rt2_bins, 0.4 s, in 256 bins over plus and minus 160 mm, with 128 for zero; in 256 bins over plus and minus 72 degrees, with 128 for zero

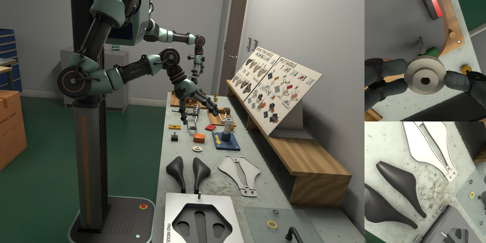R 380 -300 208, 55 -11 -83, 68 -51 52, 126, tips 0 -75 146, 12 74 147, -12 74 147. L 435 608 162, 9 7 -99, 49 86 11, 36, tips 0 28 129, 12 -26 131, -12 -26 131. Base. Camera 280 -1225 557, 4 93 -38, 100 -1 9

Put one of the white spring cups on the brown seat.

0 128 128 128 128 128 128 0 128 128 128 128 128 128 128 128 128 123 132 105 122 135 129 212 128 128 128 128 128 128 128 128 128 128 128 128
